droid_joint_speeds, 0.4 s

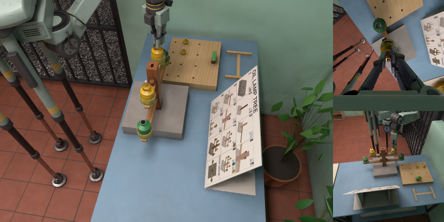R joints -44 117 65 105 56 103 -112, 611 -124 333, 0 -1 -100, 65 -76 1, 11. Torso joints 618. Base. Camera 518 -952 1033, 8 57 -82, 98 -18 -4

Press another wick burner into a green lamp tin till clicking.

[0.00, 0.00, 0.00, 0.00, 0.00, 0.00, 0.00, 0.82, 0.000, 0.000, 0.000, 0.000]
